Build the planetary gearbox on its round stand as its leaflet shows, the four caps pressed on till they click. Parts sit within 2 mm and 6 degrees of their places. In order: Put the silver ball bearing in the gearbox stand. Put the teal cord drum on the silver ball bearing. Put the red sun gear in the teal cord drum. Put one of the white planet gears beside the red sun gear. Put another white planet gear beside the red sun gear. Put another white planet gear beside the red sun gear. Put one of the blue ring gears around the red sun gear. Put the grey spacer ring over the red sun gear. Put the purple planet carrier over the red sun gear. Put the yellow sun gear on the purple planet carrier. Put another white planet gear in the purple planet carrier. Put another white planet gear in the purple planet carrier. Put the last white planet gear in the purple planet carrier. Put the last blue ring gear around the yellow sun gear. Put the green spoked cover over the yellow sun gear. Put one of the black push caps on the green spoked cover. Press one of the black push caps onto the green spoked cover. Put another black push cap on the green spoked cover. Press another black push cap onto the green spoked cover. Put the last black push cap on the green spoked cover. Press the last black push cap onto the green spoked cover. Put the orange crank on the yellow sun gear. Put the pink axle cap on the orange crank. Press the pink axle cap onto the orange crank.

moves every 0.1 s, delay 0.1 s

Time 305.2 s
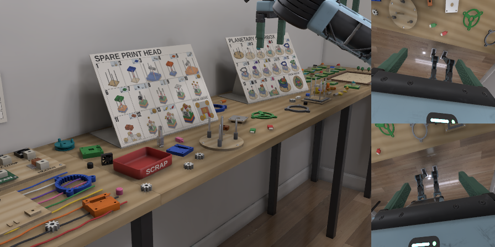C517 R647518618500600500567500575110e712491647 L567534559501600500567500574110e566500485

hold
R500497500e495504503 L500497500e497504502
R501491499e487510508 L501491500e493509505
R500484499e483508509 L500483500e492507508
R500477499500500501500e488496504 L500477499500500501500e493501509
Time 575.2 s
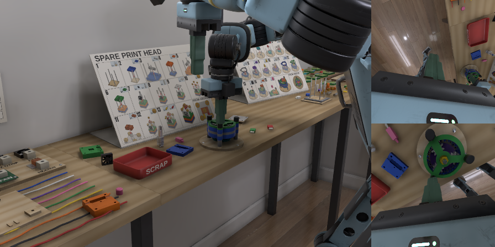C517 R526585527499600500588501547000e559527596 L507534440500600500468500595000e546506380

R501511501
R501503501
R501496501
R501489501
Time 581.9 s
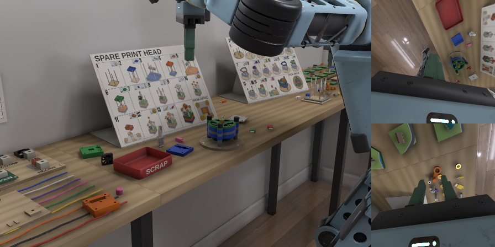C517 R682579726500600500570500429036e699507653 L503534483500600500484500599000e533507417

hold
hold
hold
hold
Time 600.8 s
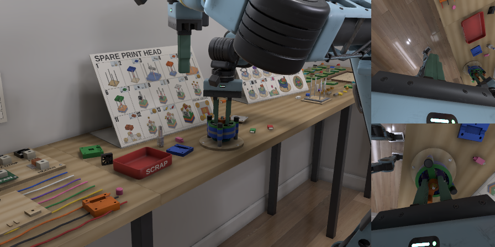C517 R529589537500600498401500517022e582535594 L500534444500600500483500599000e530506378

hold
hold
R500495500
R500486500
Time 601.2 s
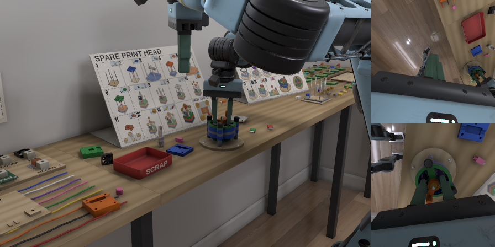C517 R529589537500600498401500517030e582535594 L500534444500600500483500599000e530506378

R500478500
R500477500
R500483501
R500492501
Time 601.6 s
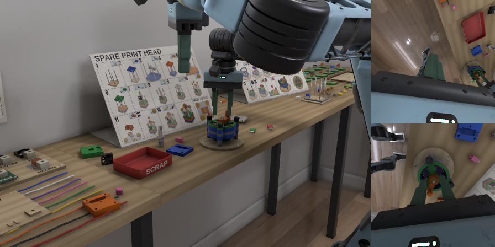C517 R529581537500600498401500517030e581531594 L500534444500600500483500599000e530506378

R499498500
hold
hold
hold
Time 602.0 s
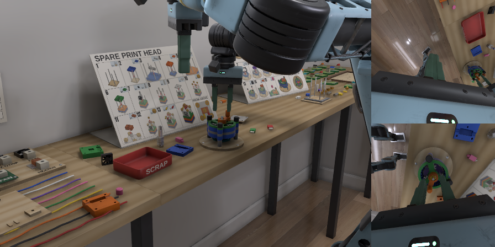C517 R529579538500600498401500517030e581530594 L500534444500600500483500599000e530507378

L491514503500501500510
L482529506500501500509
L474541508500502500500
R500500500 L469548510500502500506
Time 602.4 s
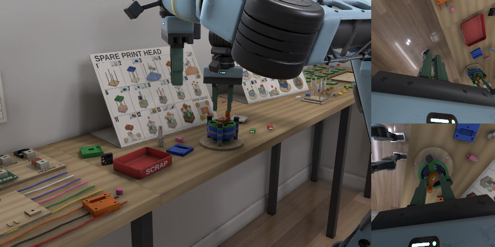C517 R529579538500600498401500517030e581530594 L495542445500600500485500599008e529509379

L467552510500502500500
L466553511500503501506
L466553511500503501500
L467553511500503501505e488516522
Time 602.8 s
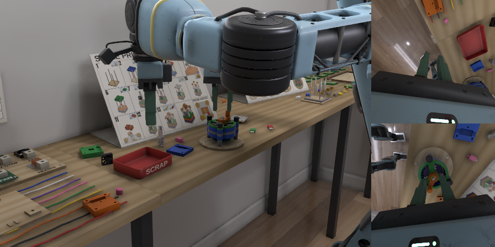C517 R529579538500600498401500517030e581530594 L481564450501600500489500599019e525516386

L467553510500503501500
L467551510500502501503
L472543509500502501500
L479533507
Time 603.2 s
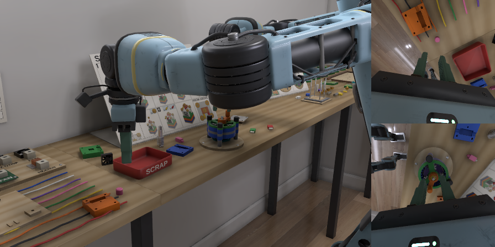C517 R529579538500600498401500517030e581530594 L468587454501600500492500600027e520524396

L488518504
hold
hold
hold
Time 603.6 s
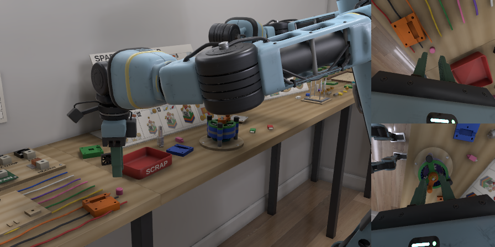C517 R529579538500600498401500517030e581530594 L463593456500600500493500600027e518528403

L500508500
L500515499
L501518499
L501515499
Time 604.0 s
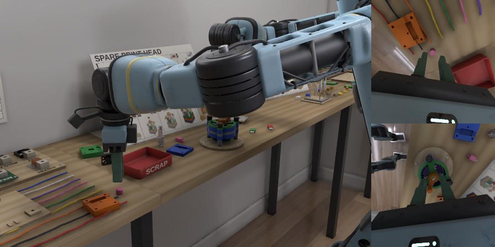C517 R529579538500600498401500517030e581530594 L463597455500600500493500600027e518529403

L501509500
L500503500
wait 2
L500501500
L500503500
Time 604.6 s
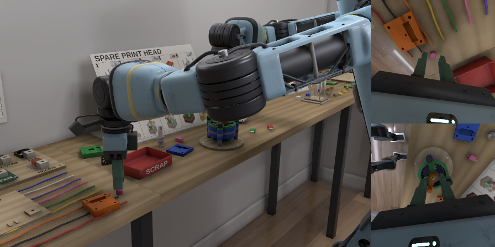C517 R529579538500600498401500517030e581530594 L464601455500600500493500600027e519530403

L500505500
L500505500
L500505500
L500506500
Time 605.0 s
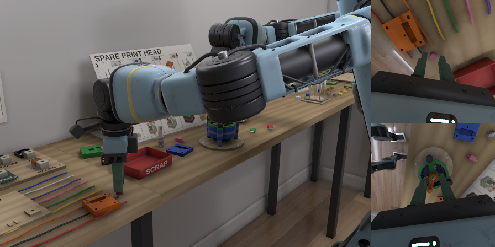C517 R529579538500600498401500517030e581530594 L464602455500600500493500600027e519531404

L500506500
L500506500
L500506500
L500506500
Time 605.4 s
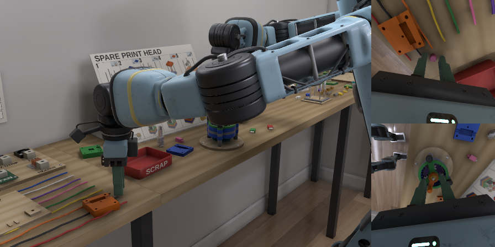C517 R529579538500600498401500517030e581530594 L464605455500600500493500600027e519532404

L500505500
L500504500
L500500500
hold
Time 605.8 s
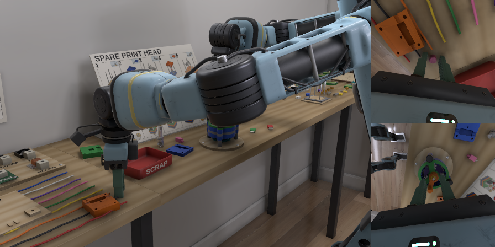C517 R529579538500600498401500517030e581530594 L464606455500600500493500600027e519533405

hold
hold
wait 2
L500501499500501500473
hold
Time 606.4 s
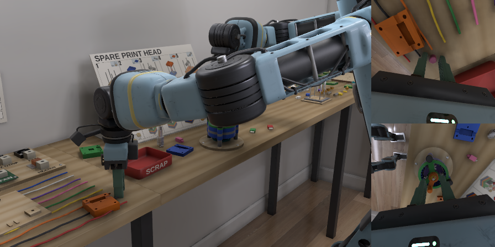C517 R529579538500600498401500517030e581530594 L464606455500600500493500600027e519533405

L500501500
hold
hold
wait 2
R501493502500493500500
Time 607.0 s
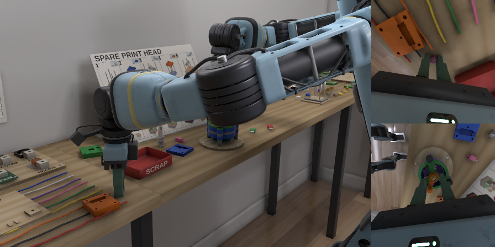C517 R529579538500600498401500517030e581530594 L464606455500600500494500600015e519533404

R502484503500484500500 L500499500
R503477505500477500500 L500487500
R504474506500473500500 L500471501
R505472508501471501500 L502457503
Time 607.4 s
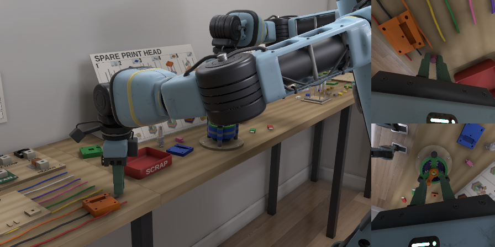C517 R530572539500600498400500491030e581527596 L464602455500600500494500600015e519532404

R506473508501471501500 L507451507
R506475509500471500500 L515451518
R507477511500470500500 L525457531
R508479513500470500500e507480511 L533471543
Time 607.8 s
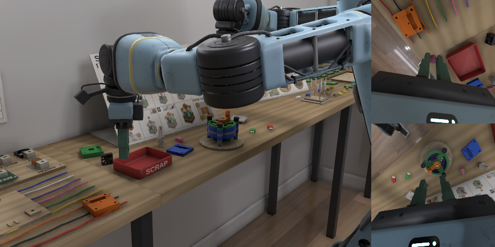C517 R532560543500600498414499450030e582520599 L468582461499600500494500600015e518525401

R509480514501471500500e509475513 L539485550
R509482515501471500500e510481513 L542495552500501499500
R510484516500470500500 L542500553
R511485517500470500500 L542501553
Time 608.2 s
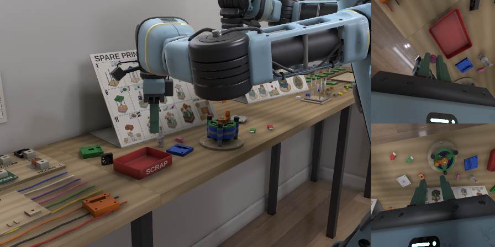C517 R536552549501600499444500417030e586511605 L485576482500600500494500600015e515524409

R512486519500471500500e516483515 L542500554
R514489521500471500500e520483517 L542500553
R515490522500470501500 L542500553
R515493523500470500500 L542501553
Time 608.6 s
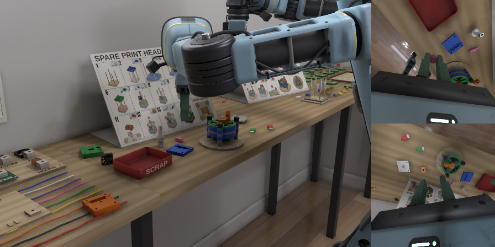C517 R542546557501600499485499401030e593506611 L503576505500600500494500600015e512526426

R515494524500470500500 L542501553
R516494525500471500500 L541500552501501500500
R517495525501471500500 L539502549
R517495525501470500500 L531504539
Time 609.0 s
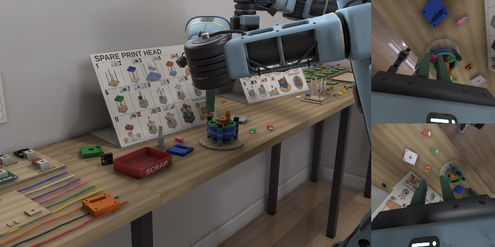C517 R549544568501600499529499404030e602506618 L522576528500600500495500600015e514528448

R516495524500470500500 L522506527
R516495524500470500500 L511504514
R516495525500470500500e528493512
R516494525500470500500e529488511
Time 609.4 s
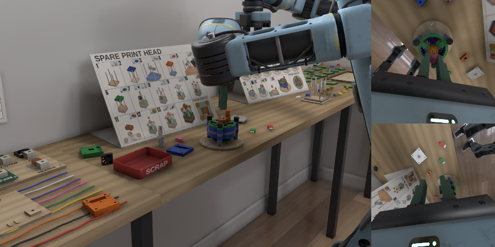C517 R556541578501600499568499426030e612507624 L530578538500600500495500600015e518529461

R516494525500471501500e528493509
R516495525500471501500
R516494525501470500500
R516495525501470500500
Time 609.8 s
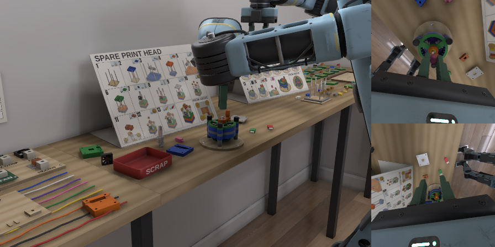C517 R563539589500600499592500462030e625504628 L529578537500600501495499600015e518529461

R516495525500470500500
R517495525500470500500
R517495525501470500500
R516495525501470500500
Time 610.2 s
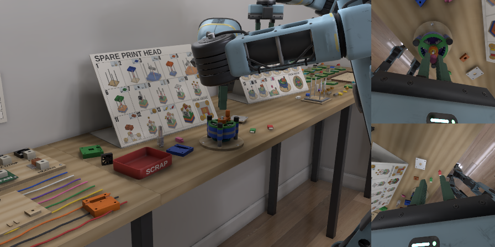C517 R571537600500600499600500506030e636505630 L529578537500600501495499600015e518529461

R515495524500471500500
R514495522500474500500
R512496519500478500500
R507498511501487500500
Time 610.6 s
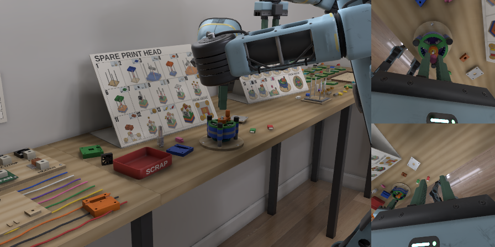C517 R577534610500600499589500545030e645506631 L529578537500600501495499600015e518529461

hold
R500500500
R500500500500500500500
hold
